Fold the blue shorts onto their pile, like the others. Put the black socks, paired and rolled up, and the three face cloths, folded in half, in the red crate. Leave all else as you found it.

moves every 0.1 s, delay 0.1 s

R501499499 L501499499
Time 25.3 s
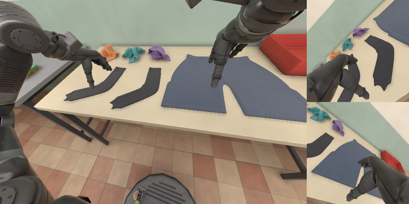C552 R541546313500600500532500595096t515488623i521606624m504606625r487607622l472604602e602515255 L442561337500600500469500405096t515512623i521394624m504394625r488393622l472396602e376556283 E518538

E491499
E468497
E436494
E403490
E377487
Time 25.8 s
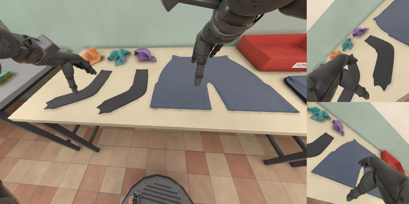C551 R515547321500600500504500600096t515488623i521606624m504606625r487607622l472604602e590516282 L413562316500600500497500400096t515512623i521394624m504394625r488393622l472396602e366557246 E502536

E362486
L501498499 E360486
E371487
E395489
E428493
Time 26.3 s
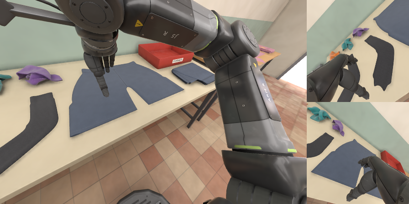C543 R453549310500600500441500581096t515488623i521606624m504606625r487607622l472604602e537518326 L377564242500600500559500420096t515512623i521394624m504394625r488393622l472396602e384559158 E462532

hold
hold
hold
hold
hold
hold
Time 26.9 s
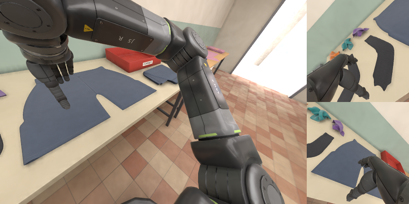C542 R446550305500600500434500575096t515488623i521606624m504606625r487607622l472604602e528519329 L376565231500600500566500425096t515512623i521394624m504394625r488393622l472396602e390560148 E457532

hold
E509506
E532525
E565552
E596577
E617593
E620596
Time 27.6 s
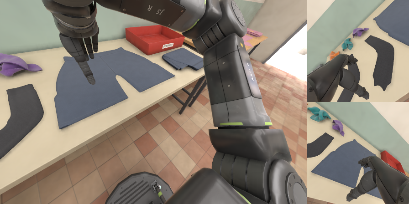C561 R476543323500600500463500593096t515488623i521606624m504606625r487607622l472604602e560512317 L385558277500600500537500407096t515512623i521394624m504394625r488393622l472396602e369554194 E477548

E605584
E574559
hold
hold
hold
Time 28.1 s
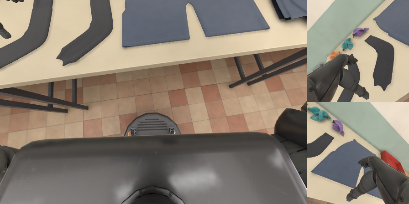C580 R511539331500600500500500600096t515488623i521606624m504606625r487607622l472604602e588508295 L410554322500600500500500400096t515512623i521394624m504394625r488393622l472396602e365549250 E499565

hold
hold
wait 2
B502498499
B507493497
B513486494
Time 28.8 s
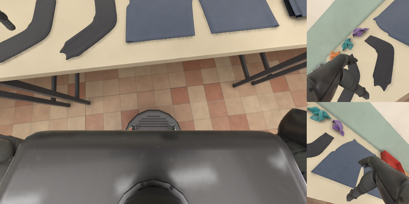C581 R512538331501600500501500600096t515488623i521606624m504606625r487607622l472604602e590508295 L411554323501600500499500400096t515512623i521394624m504394625r488393622l472396602e366549252 E500566

B521479490
B528472487
B534465484
B538460482
B541456480
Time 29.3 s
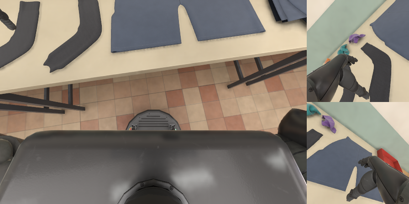C581 R513539331500600500501500600096t515488623i521606624m504606625r487607622l472604602e593508296 L412554323500600500499500400096t515512623i521394624m504394625r488393622l472396602e369549256 E500566

B543454479
B545453478
R499498497 B547451478
L501499499 B546451478
B544453479
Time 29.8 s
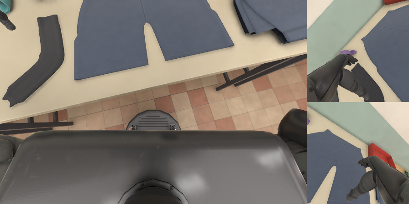C581 R512539331500600500501500600096t515488623i521606624m504606625r487607622l472604602e593508296 L411554323500600500499500400096t515512623i521394624m504394625r488393622l472396602e369549255 E500566

B541457480
B537462482
B533466484
B527472487
B520480491
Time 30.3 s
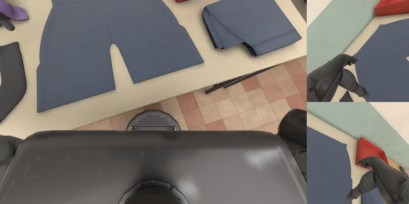C581 R512539330500600500501500600096t515488623i521606624m504606625r487607622l472604602e590507294 L411553322500600500499500400096t515512623i521394624m504394625r488393622l472396602e366549252 E500566

B513487494
B506494497
hold
hold
hold
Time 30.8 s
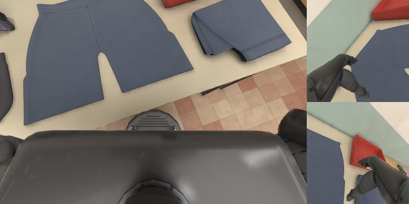C581 R512538330500600500501500600096t515488623i521606624m504606625r487607622l472604602e589508294 L411553322500600500499500400096t515512623i521394624m504394625r488393622l472396602e365549251 E500566

hold
hold
hold
hold
hold
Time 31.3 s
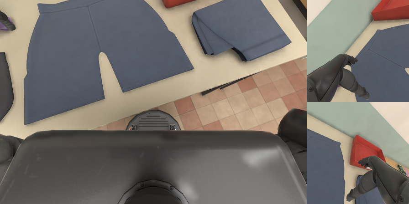C581 R512539331500600500501500600096t515488623i521606624m504606625r487607622l472604602e589508294 L411553323500600500499500400096t515512623i521394624m504394625r488393622l472396602e365549251 E500566

R501499499 E507486
E520458
E535426
E545404
E545403
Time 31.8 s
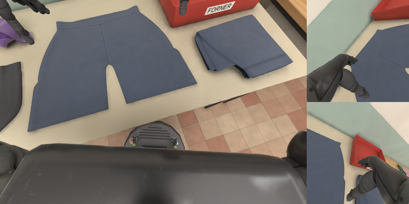C566 R524542324500600500513500599096t515488623i521606624m504606625r487607622l472604602e595511278 L422557328500600500487500401096t515512623i521394624m504394625r488393622l472396602e368552262 E507551

E536422
hold
hold
hold
hold
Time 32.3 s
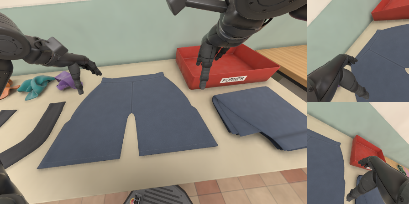C550 R534547316500600500525500597096t515488623i521606624m504606625r487607622l472604602e600516261 L434562332500600500475500403096t515512623i521394624m504394625r488393622l472396602e373557274 E514536

hold
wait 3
R500500498500500501500
R498500498499499503500
R495501497497498506500e502503500
R492501497496498508500e502501499
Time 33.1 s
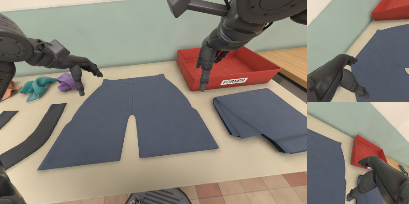C550 R533548315496600498523503597096t515488623i521606624m504606625r487607622l472604602e601517261 L434562332500600500475500403096t515512623i521394624m504394625r488393622l472396602e373557274 E514535

R490502496495498511500e505502497
R487501495495497514500e506502496
R485499494494497517500e508505496 L501499499
R482496492492497521500e509507496
R480493492491497524500e510509496
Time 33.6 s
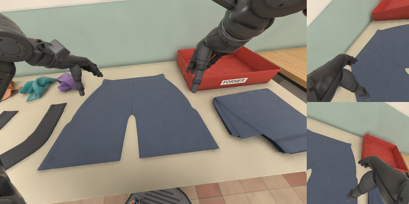C550 R524548312470594486516519597096t515488623i521606624m504606625r487607622l472604602e604518260 L434562332500600500475500403096t515512623i521394624m504394625r488393622l472396602e373557274 E514535

R479487493491498526500e510508495
R478481493491499529500e511507493
R479475494489501533500e511508493
R480469495487503535500e510509494
R483465496485505537500e510513496
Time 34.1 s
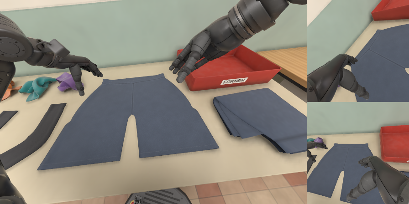C550 R510534309423556471497543590096t515488623i521606624m504606625r487607622l472604602e609522256 L434562332500600500475500403096t515512623i521394624m504394625r488393622l472396602e373557274 E514535

R485464497480506538500e510515497
R488464498475507537500e508516499
R490468499468507537500e506519502
R493471501462507536500e505521503
R497475504457506535500e503523505
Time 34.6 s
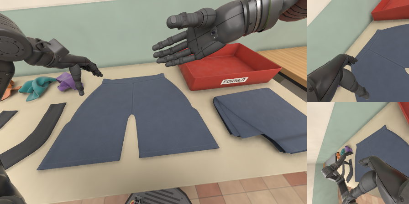C550 R504516309405488472472571565096t515488623i521606624m504606625r487607622l472604602e612530256 L434561332500600500475500403096t515512623i521394624m504394625r488393622l472396602e373557274 E514535

R501478509452505535500e502526506
R506484516449504534500e502526505
R511489523446503533500e501524504
R515496529444502532500e501528504
R518505533444502532500e501528503
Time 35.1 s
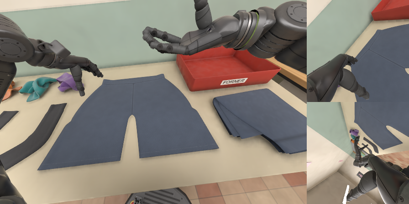C550 R509507324436429530424564491096t515488623i521606624m504606625r487607622l472604602e614543258 L434562332500600500475500403096t515512623i521394624m504394625r488393622l472396602e373557274 E514535

R520514535443502531500e501527501
R521523536442502531500e502525499
R522528534445503529500e502523498
R524534532448506525500e503520496
R525537526451509520500
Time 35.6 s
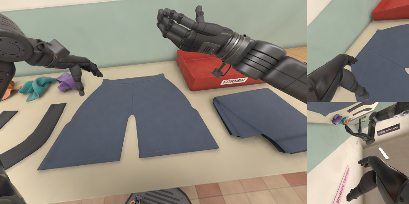C550 R521520343469462587406498466096t515488623i521606624m504606625r487607622l472604602e615555257 L434562332500600500475500403096t515512623i521394624m504394625r488393622l472396602e373557274 E514535

R524540518455511514500e505511493
R521542507459511508500e505509493
R517546497460509504500e505507492
R515546487462507501500e505504492
R511545478464504499500e505503493
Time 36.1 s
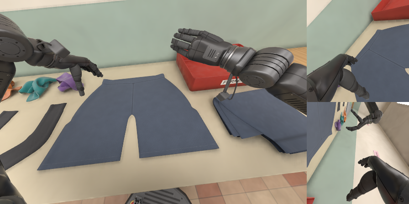C550 R531546346488530595405468498096t515488623i521606624m504606625r487607622l472604602e617559253 L434562332500600500475500403096t515512623i521394624m504394625r488393622l472396602e373557274 E514535

R508545469464501497500e505503493
R506541463466499496500e504502494
R505536457468497495500e504502494
R505532453469495495500e504503494
R505526451472494494500e503502495
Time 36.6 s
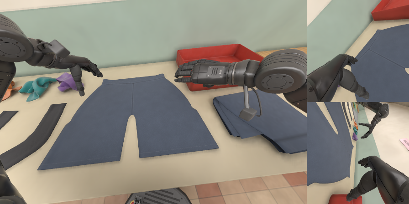C550 R534569325490579561403478512096t515488623i521606624m504606625r487607622l472604602e620560249 L434562332500600500475500403096t515512623i521394624m504394625r488393622l472396602e373557274 E514535

R506521450474493494500e503502495
R507516452477492494500e502502496
R508513454479492494500e502501496
R508509458481492494500e502501497
R508506462483492495500e501501498
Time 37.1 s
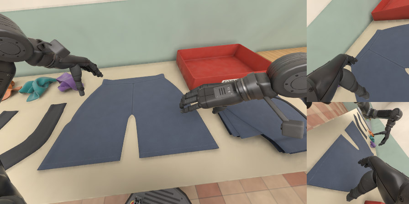C550 R538579297494598520400494503096t515488623i521606624m504606625r487607622l472604602e622561246 L434562332500600500475500403096t515512623i521394624m504394625r488393622l472396602e373557274 E514535

R508503466486492495500e501501498
R508501471488493496500e501501499
R507500477491494497500e501501499
R506500482493496497500e500501499
R505500486495497498500
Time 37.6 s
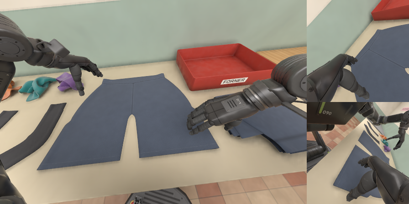C550 R542580284499600502400499493096t515488623i521606624m504606625r487607622l472604602e622562245 L434562332500600500475500403096t515512623i521394624m504394625r488393622l472396602e373557274 E514535

R503500491497498499500
R501500496498499499500
hold
hold
hold
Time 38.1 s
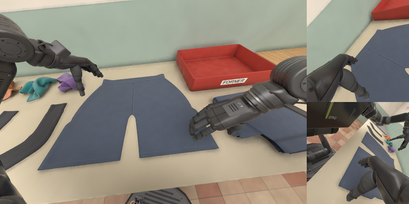C550 R542581283500600500400500492096t515488623i521606624m504606625r487607622l472604602e622562245 L434562332500600500475500403096t515512623i521394624m504394625r488393622l472396602e373557274 E514535

hold
hold
R501498498
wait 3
Rt500504501i500496501m500496500r500496500l500497502 L508501504500504500500t500496501i500504501m500504500r500505500l500503502
R501501499t500510501i500490501m500490500r500490500l500493504 L516504510501508501500t500490501i500510501m500510500r500510500l500507504
